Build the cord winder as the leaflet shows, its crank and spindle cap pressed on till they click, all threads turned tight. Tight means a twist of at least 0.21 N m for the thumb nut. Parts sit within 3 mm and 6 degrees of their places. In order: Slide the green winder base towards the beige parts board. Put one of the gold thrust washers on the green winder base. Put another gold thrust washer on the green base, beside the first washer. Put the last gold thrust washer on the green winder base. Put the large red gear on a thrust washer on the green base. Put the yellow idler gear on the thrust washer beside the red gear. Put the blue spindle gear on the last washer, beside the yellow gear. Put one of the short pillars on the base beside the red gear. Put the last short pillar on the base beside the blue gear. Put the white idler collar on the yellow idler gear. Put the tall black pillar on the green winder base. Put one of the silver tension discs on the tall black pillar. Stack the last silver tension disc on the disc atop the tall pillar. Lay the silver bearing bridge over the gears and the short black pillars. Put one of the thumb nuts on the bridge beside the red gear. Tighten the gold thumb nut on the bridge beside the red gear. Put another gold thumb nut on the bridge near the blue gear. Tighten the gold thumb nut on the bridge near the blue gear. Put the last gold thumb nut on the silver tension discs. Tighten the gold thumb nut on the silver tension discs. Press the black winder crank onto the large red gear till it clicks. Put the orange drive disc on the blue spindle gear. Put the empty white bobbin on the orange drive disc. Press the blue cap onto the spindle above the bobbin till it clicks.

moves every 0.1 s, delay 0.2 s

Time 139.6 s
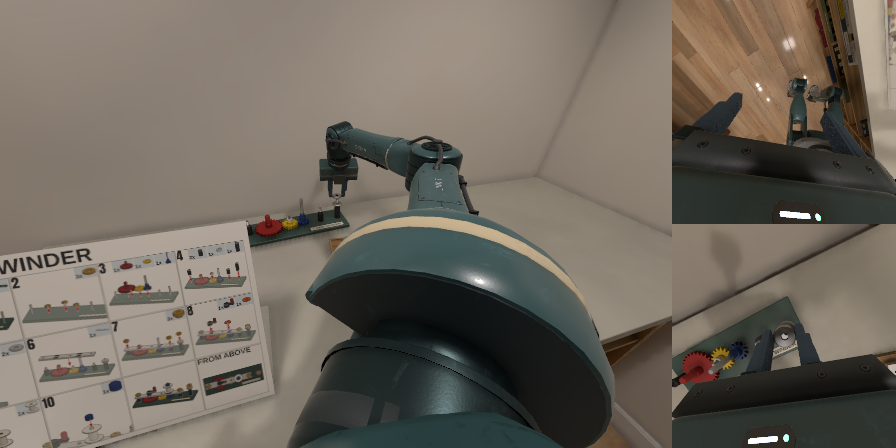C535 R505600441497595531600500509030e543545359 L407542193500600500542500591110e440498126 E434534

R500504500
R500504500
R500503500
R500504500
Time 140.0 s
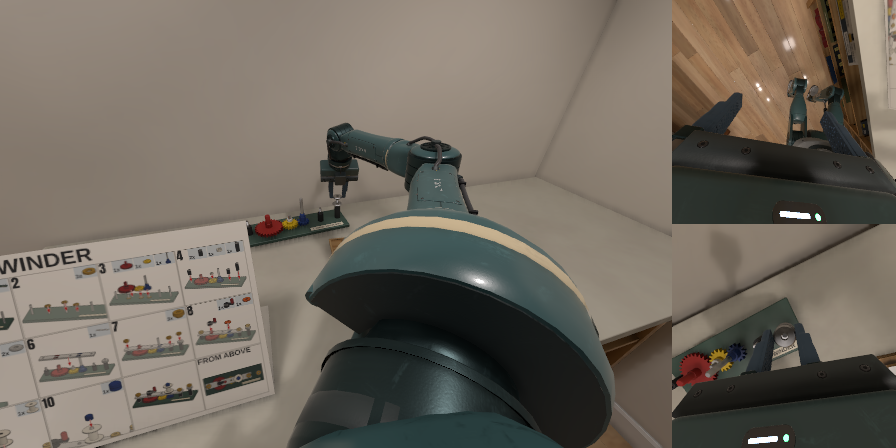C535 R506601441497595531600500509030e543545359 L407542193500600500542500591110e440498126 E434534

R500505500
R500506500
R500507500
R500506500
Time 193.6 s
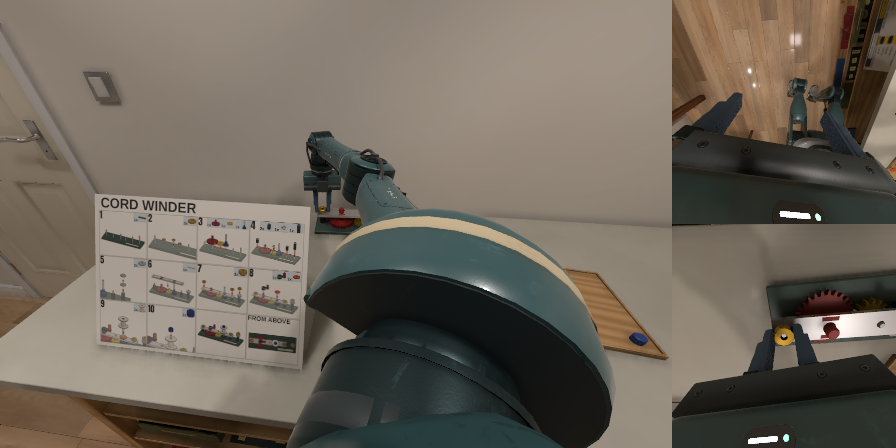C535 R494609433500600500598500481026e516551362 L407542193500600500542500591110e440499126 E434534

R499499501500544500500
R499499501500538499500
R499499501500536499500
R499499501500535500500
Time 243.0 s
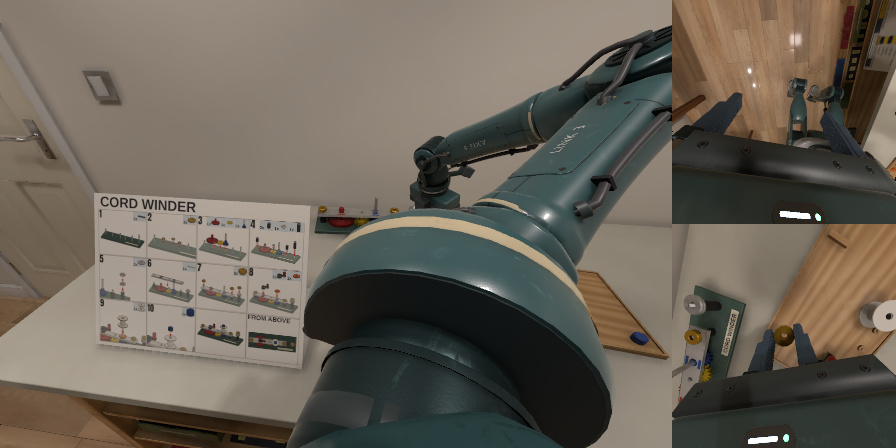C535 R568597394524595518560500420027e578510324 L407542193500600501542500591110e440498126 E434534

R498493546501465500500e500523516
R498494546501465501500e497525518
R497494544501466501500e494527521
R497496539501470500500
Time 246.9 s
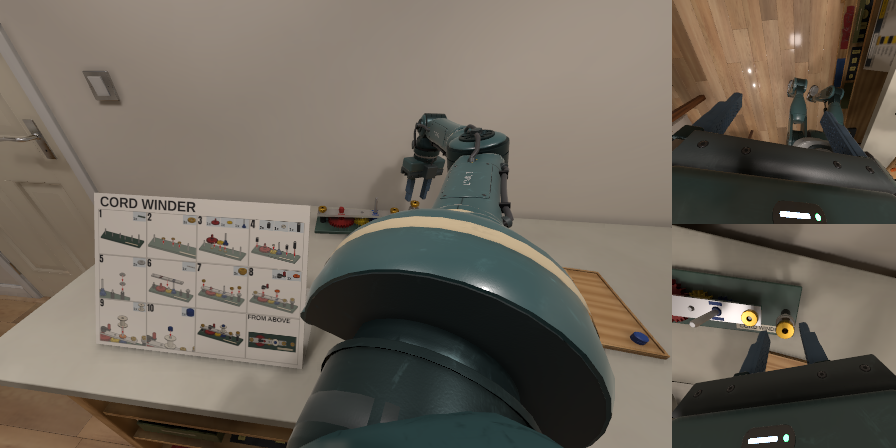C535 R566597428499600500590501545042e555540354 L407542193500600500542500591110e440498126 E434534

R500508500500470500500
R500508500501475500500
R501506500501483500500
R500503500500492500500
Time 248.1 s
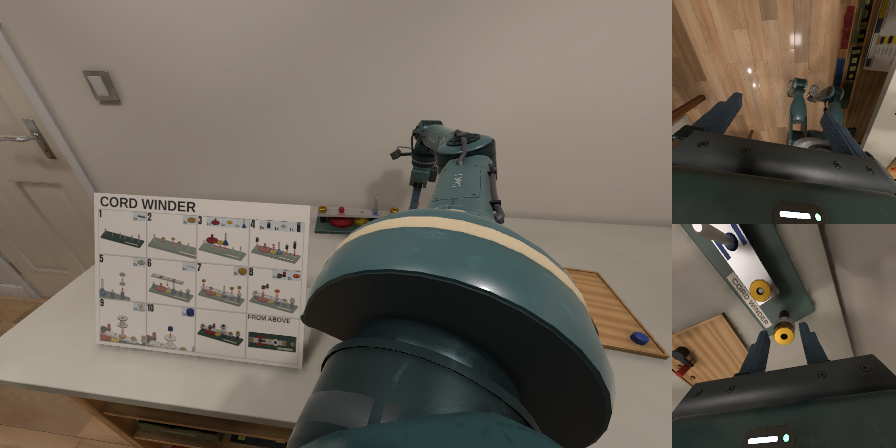C534 R566601428501600500520500598042e554540355 L407542193500600500542500591110e440498127 E434534

R500500500501454500500
R500500500501454500500
R499500500500453500500
R500500500500453500500
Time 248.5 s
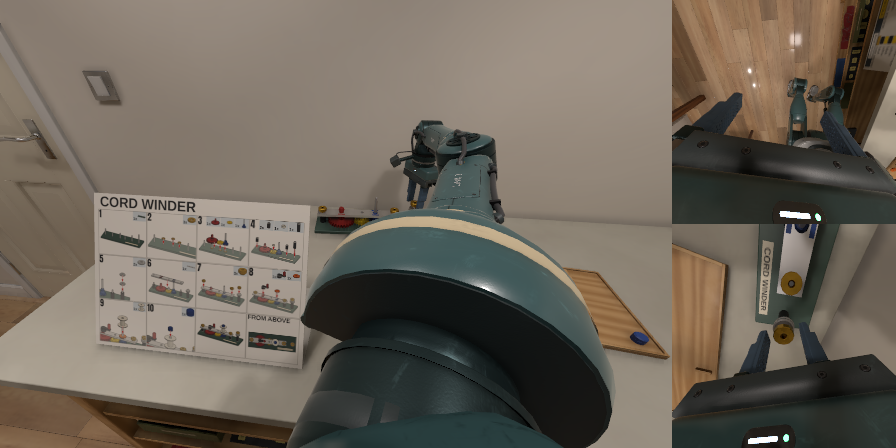C535 R566601428500600500443500582042e555540354 L407542193500600500542500591110e440498127 E434534

R500500500500457500474
R500500500501473500500e503503500
R500500500500493501500 Le500500500
R500499500500520500500e501501500
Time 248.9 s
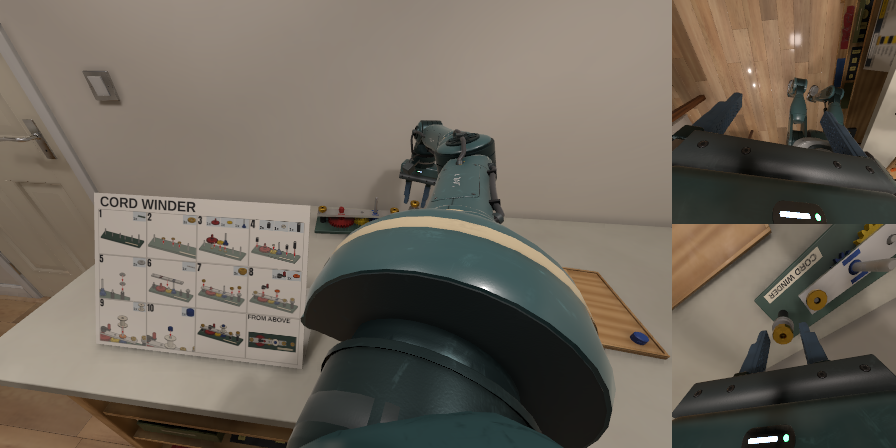C535 R566600428501600500408501539035e555540354 L407541193500600500542500591110e440498127 E434534

R499499500500543500500
R499499500499553500500
R499499500499554500500
R499499500500554500500
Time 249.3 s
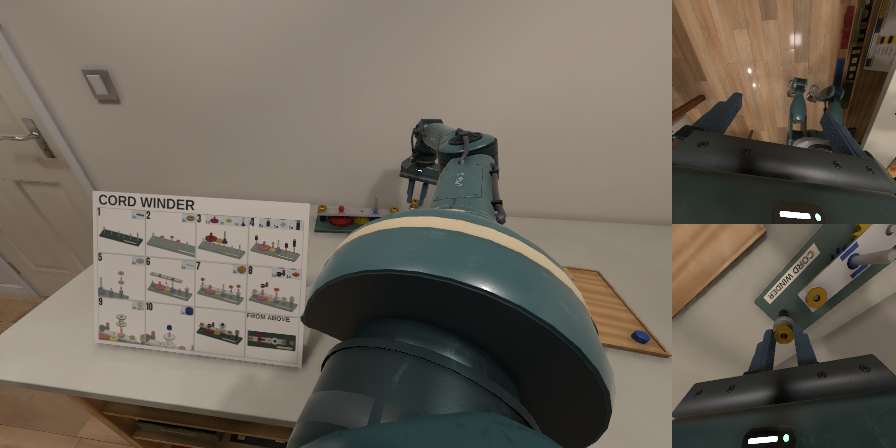C535 R566600428501600500437501578026e555540354 L407540193500600500542500591110e440498127 E434534

R499499500499554499500
R499499500499554499500
R499499500499554500500
R499499500499553500500
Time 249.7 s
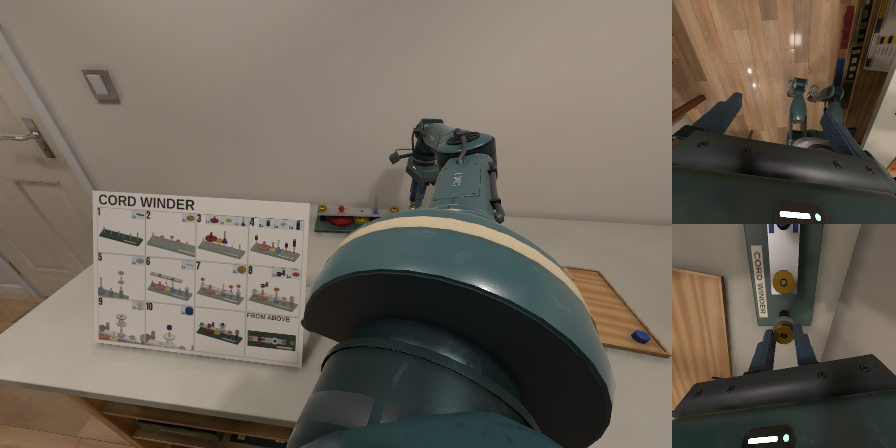C535 R566599428501600500515500599026e554540354 L407540193500600500542500591110e440498127 E434534

R499499500499553500500
R499499500499554500500
R499499501499554500500
R499500501499553500500
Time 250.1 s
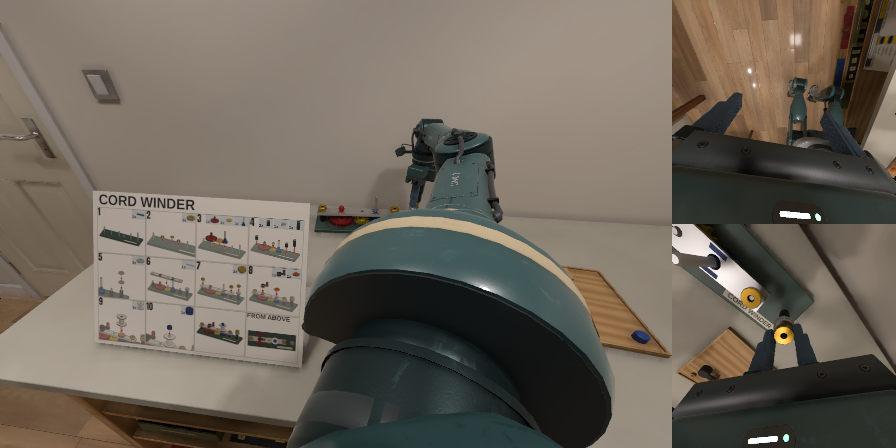C535 R566599428500600500582500557026e554539355 L407540193500600500542500591110e440498127 E434534

R499500501500553500500
R499500501500554499500
R499500501499554499500
R499499501499553500500e502500499
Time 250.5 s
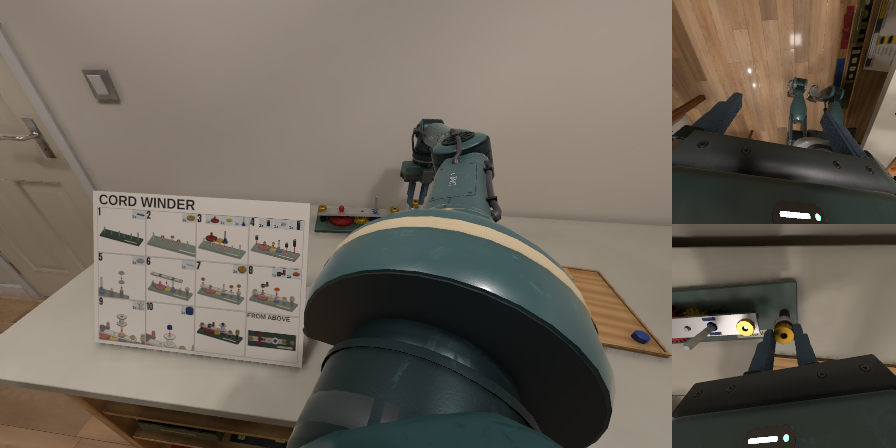C534 R566599428500600500599500489026e554539355 L407540193500600500542500591110e440498127 E434534

R499499501500553500500
R499499501500555499500
R500500500499554499500
R500500500499554500500
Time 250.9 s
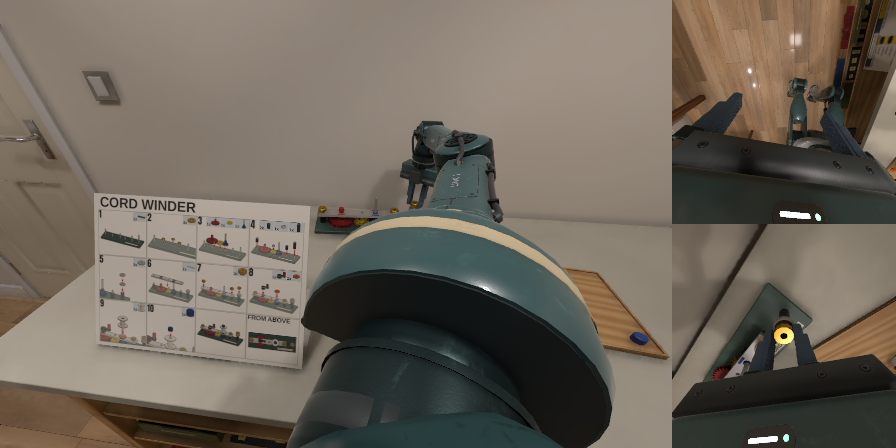C534 R566601428499600500560501420026e555540354 L407542193500600500542500591110e440498127 E434534

R499500500499554500500
R499500500499553499500
R499500500499553499500e500504501
R500500500499554500500 Le500500500
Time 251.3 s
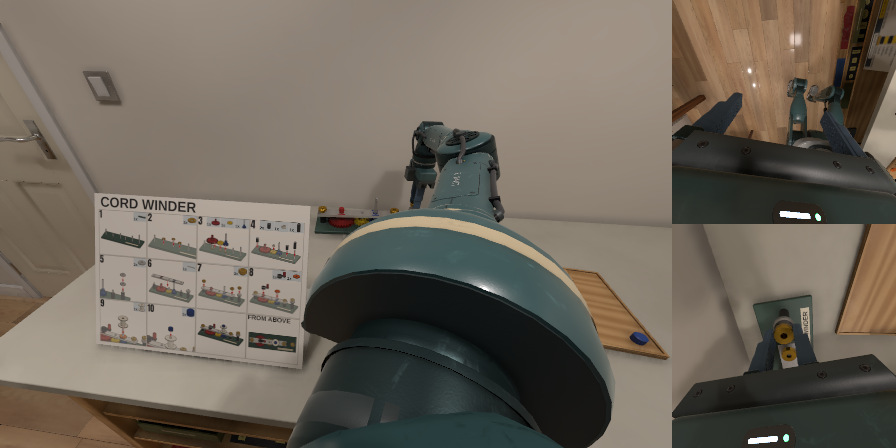C534 R566601428500600501482501402026e555539354 L407542193500600500542500591110e440498127 E434534

R500500500499553500500e500501501
R500500500499553500500
R499500500499550500510
R500500500499531500500
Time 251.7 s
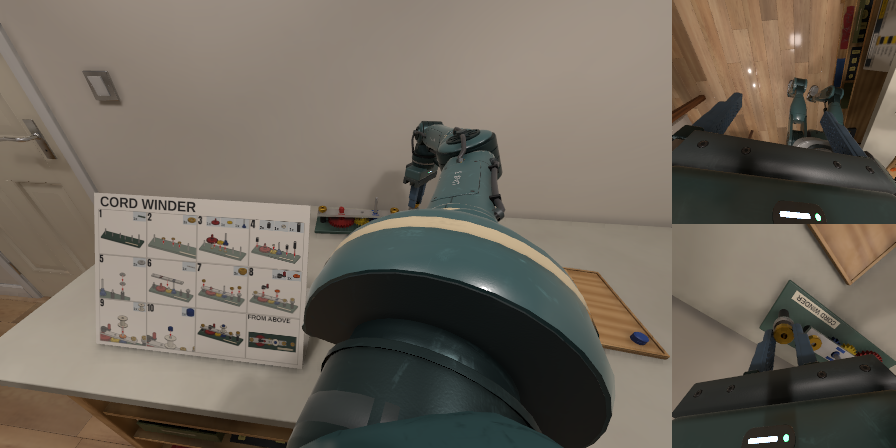C534 R566601428501600501410501456026e555539354 L407542193500600500542500591110e440498127 E434534

R500501499499511500500
hold
R500500500
hold
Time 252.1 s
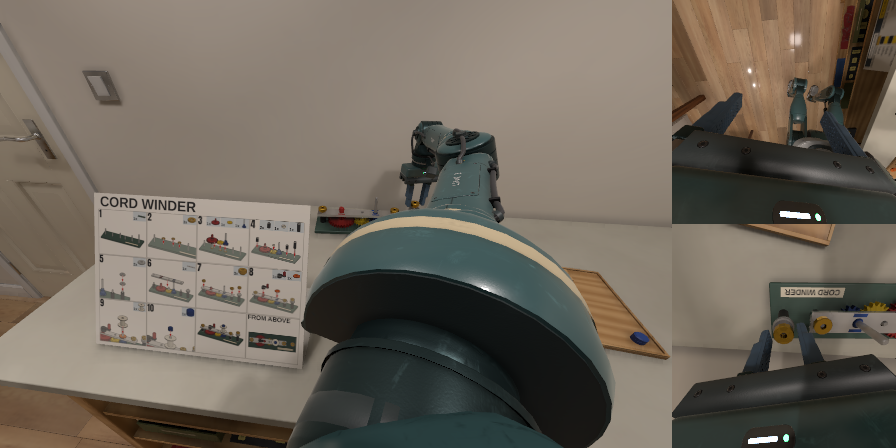C535 R566601428501600500402501483036e555539354 L407542193500600500542500591110e440498127 E434534

hold
R500500500500477501500
R500500500501454501500
R500500500501447500500
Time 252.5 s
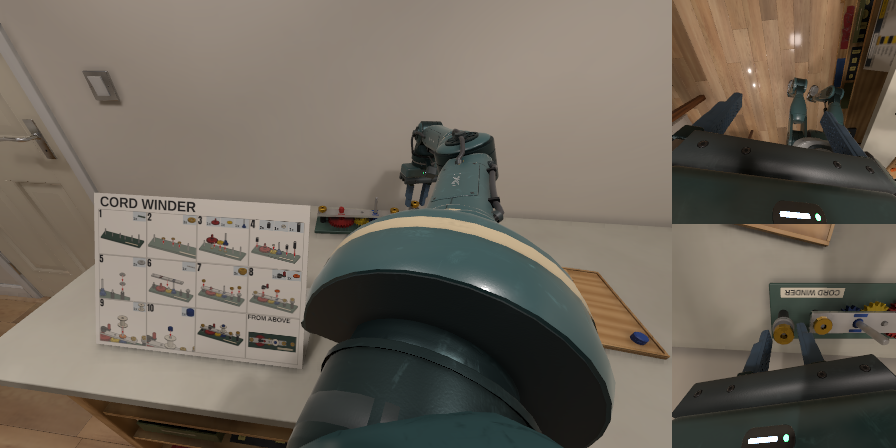C535 R566601428500600500403501478036e554540354 L407542193500600500542500591110e440498127 E434534

R500500500501447500500
R499500500501447501500
R500500500501447501500
R500500500501447500500
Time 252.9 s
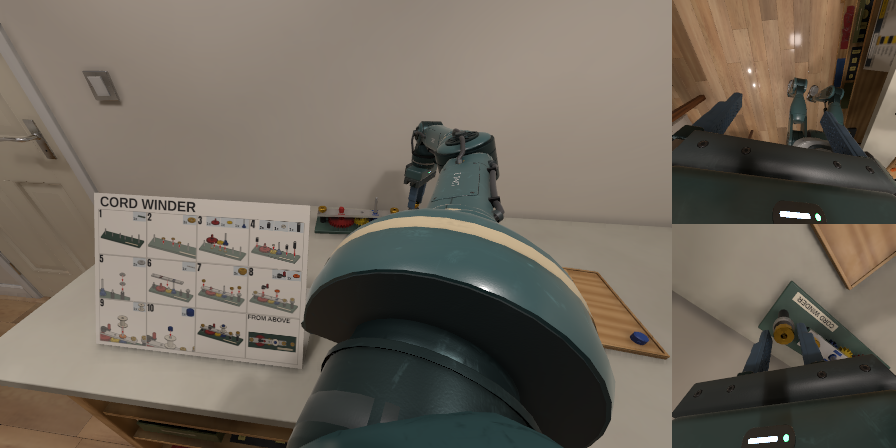C535 R566601428500600501449500414036e555539354 L407542193500600500542500591110e440498127 E434534

R500500500501446500500
R500500500501446500500
R500500500501447500500
R500499500501447500500
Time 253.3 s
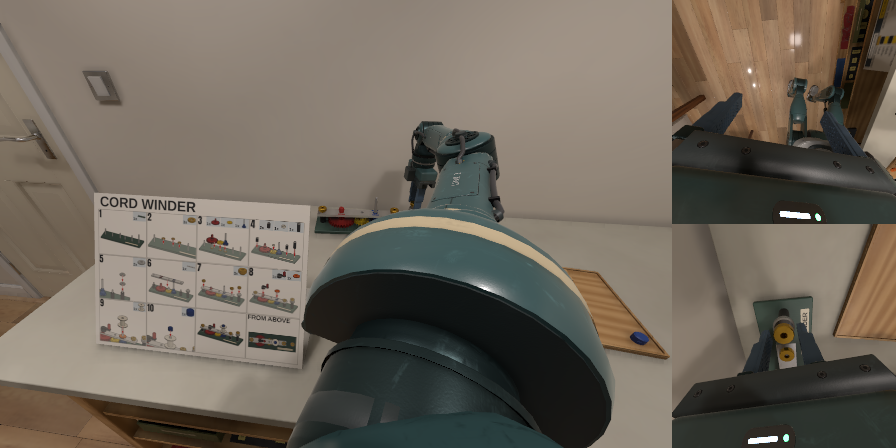C535 R566601428500600501529501404036e555539354 L407542193500600500542500591110e440498127 E434534

R500499500500447500500
R500500500500447501500
R500501501501447501500e501504500
R501500500501447500500
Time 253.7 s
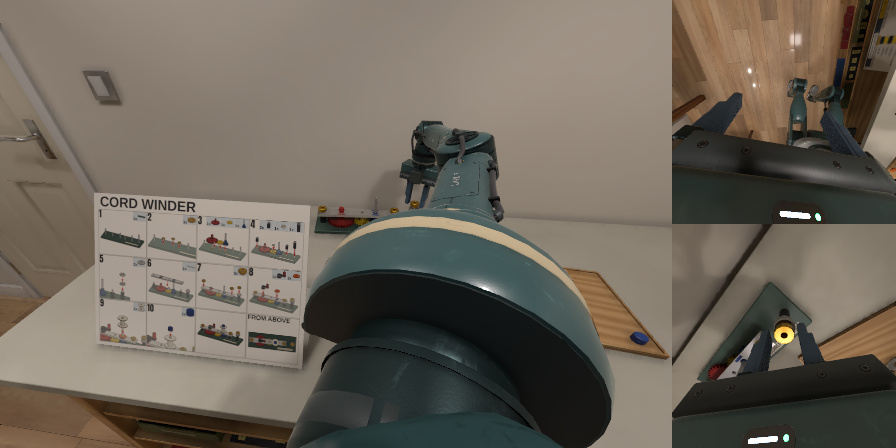C534 R566601428500600500590500456036e554540355 L407542193500600500542500591110e440498127 E434534

R500499500501447500500
R500500500501447501500
R500500500501447501500
R500500500501446500500
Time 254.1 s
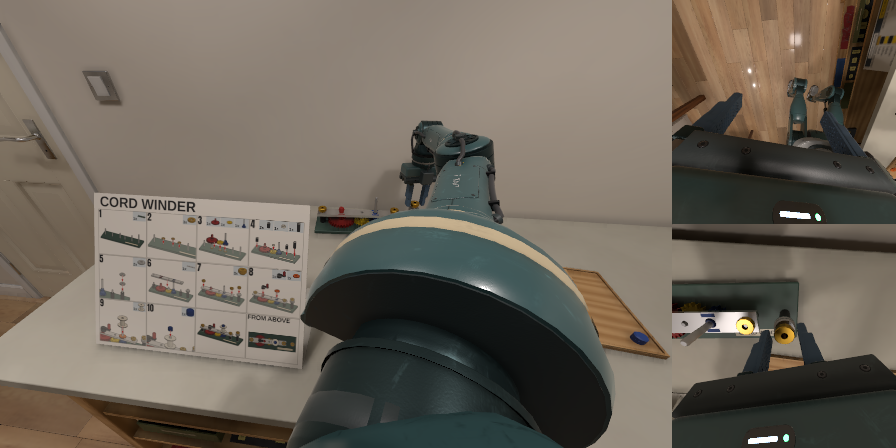C535 R566601428500600500594500535036e554540354 L407542193500600500542500591110e440498127 E434534

R500500500501446500500
R500500500500447500500
R500500500500447500500
R500500500501446501500
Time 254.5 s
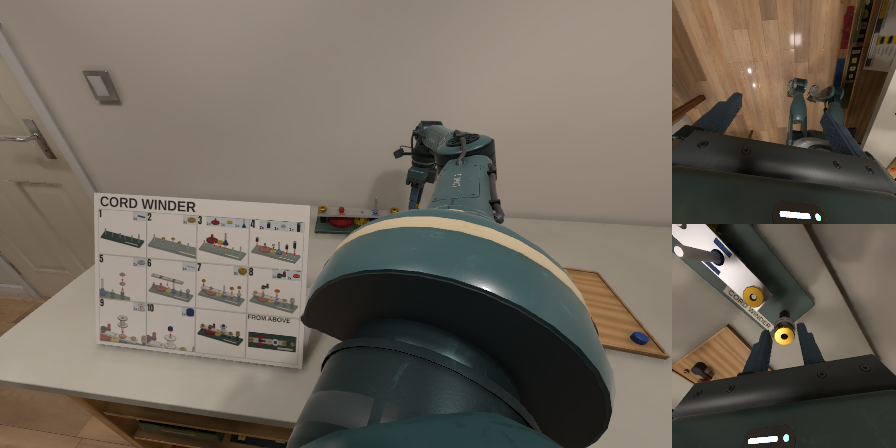C535 R566601428500600500538500592036e554540354 L407541193500600500542500591110e440498127 E434534

R501499500501447501500
R500500500501447500500
R499501501500447500500
R500500500500447500500
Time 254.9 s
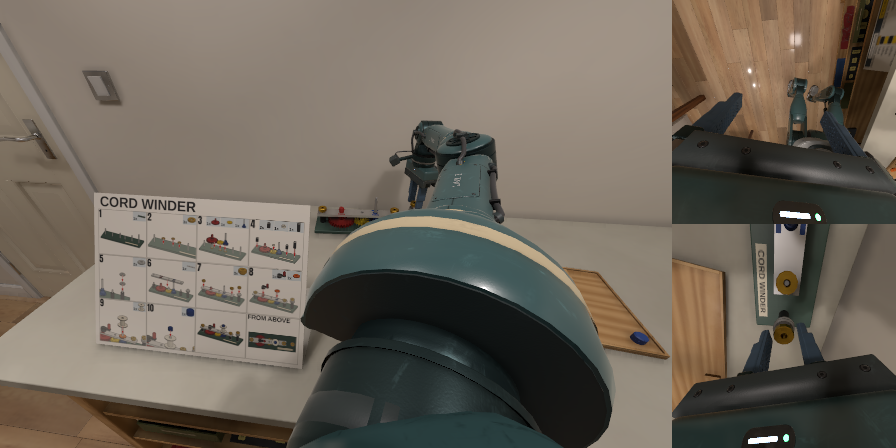C534 R566601428500600500458500591036e555540354 L407541193500600500542500591110e440498127 E434534

R500500500501450501480e504502499
R501499500501469500500
R499500500500492500500
R499500500499520500500
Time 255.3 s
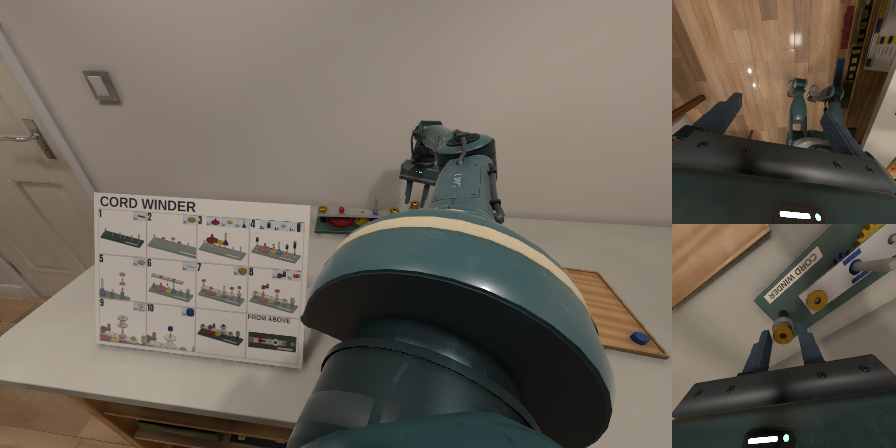C534 R566601428500600501407500538031e555540354 L407541193500600500542500591110e440498127 E434534

R499500500499543500500
R499500500499552500500
R499500500500553500500
R499500500500554500500
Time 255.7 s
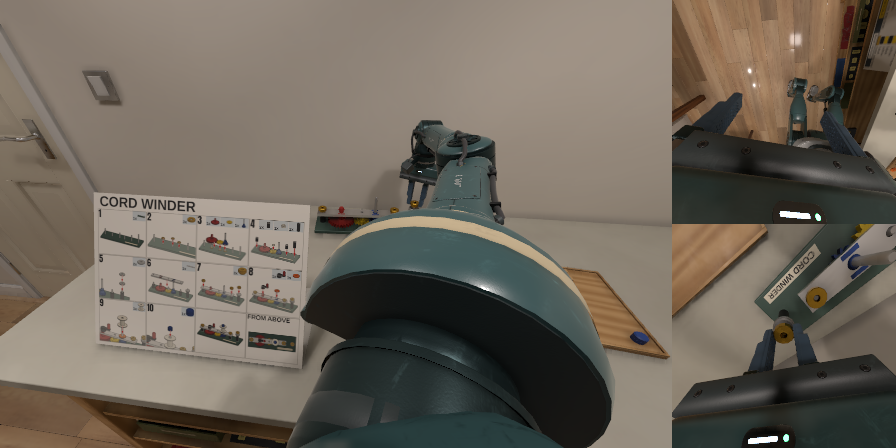C535 R566601428501600500429501570026e554541354 L407541193500600500542500591110e440498127 E434534

R499500500499553500500
R499500500499553500500
R499500500499553500500
R499500500499553500500
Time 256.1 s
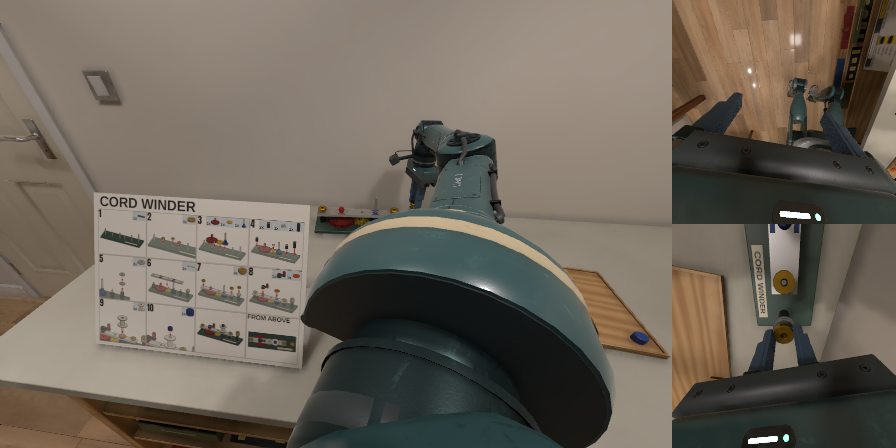C534 R566601428500600500503500600026e555540354 L407541193500600500542500591110e440498127 E434534

R499500500499554500500
R499500500499554500500
R499500500499553500500
R499500500499553500500
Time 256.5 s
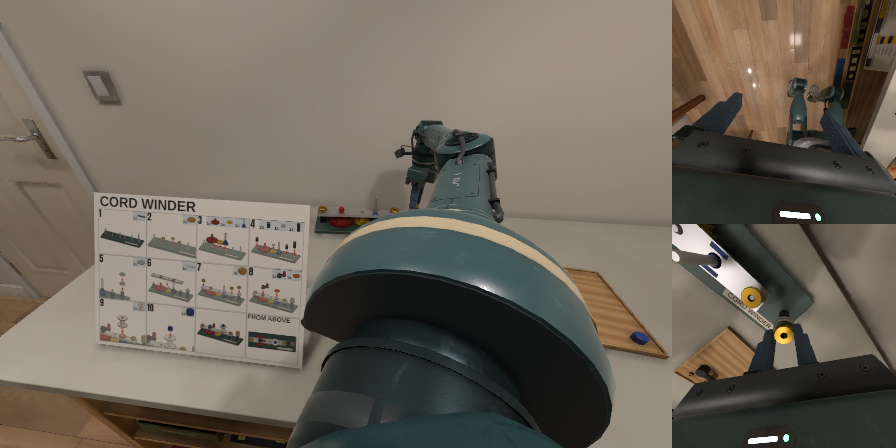C535 R566601428500600500581500558026e554540354 L407541193500600500542500591110e440498127 E434534

R499500501499553500500
R499500501499554500500e501504500
R499500501500554500500
R499500501500553500500
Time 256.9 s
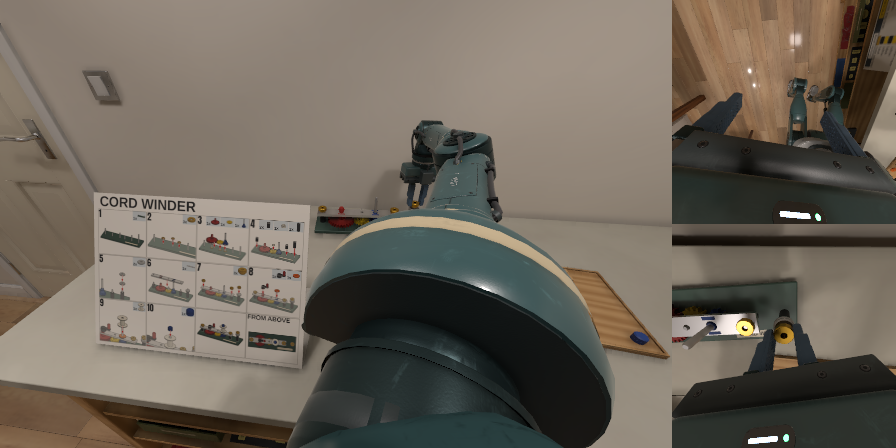C534 R566601428500600500600500491026e554541355 L407541193500600500542500591110e440498127 E434534

R499500500499553500500
R499500500499553500500
R499500500499553499500
R499500500499554499500
